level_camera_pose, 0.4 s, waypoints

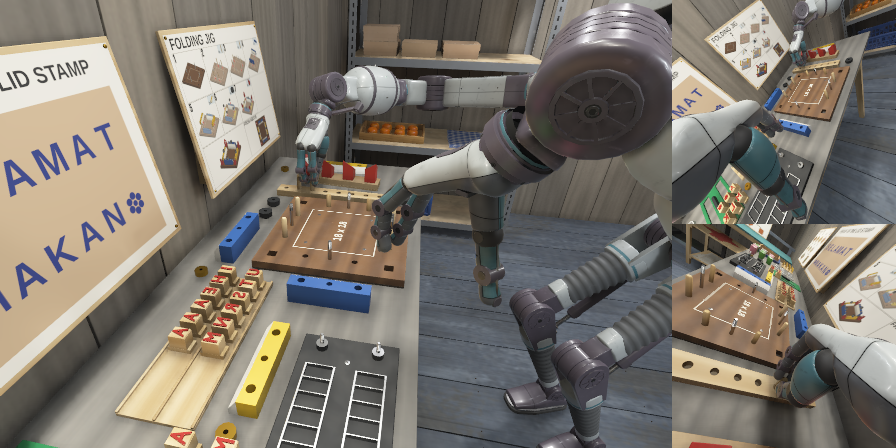R -59 425 996, -3 100 -7, -44 -7 -89, 1, tips 21 46 153, 34 67 154, 9 68 154. L 125 267 381, 0 100 0, 63 0 -78, 119, tips 22 14 152, 30 -130 154, 6 -130 154. Camera 479, 1 50 87, 100 -1 0
R485606499497600493456493411001t500500500i500500500m500500500 L531567345500600500563500422119t500500500i500500500m500500500

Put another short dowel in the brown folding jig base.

R485595495497600493456493411000t501504499i499498499m500497499
